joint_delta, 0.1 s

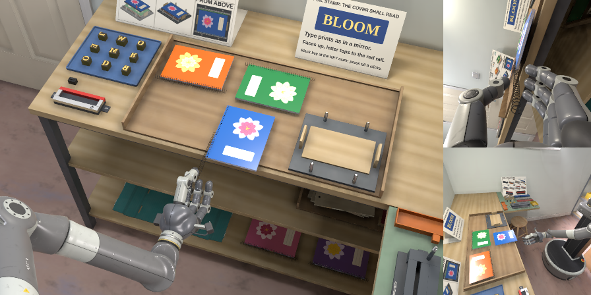R joints -46 102 -41 103 68 -93 -118, 724 -3 19, 100 1 -1, 0 -21 -98, 29, tips 0 -27 176, 30 24 178, 0 25 178, -30 24 178. Torso joints 822. Base. Camera -32 -344 1303, 56 19 -81, 32 -95 -1

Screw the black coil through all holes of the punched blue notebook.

R501502501499504496505494t500505500i500495500m500494500r500495500 B500500500
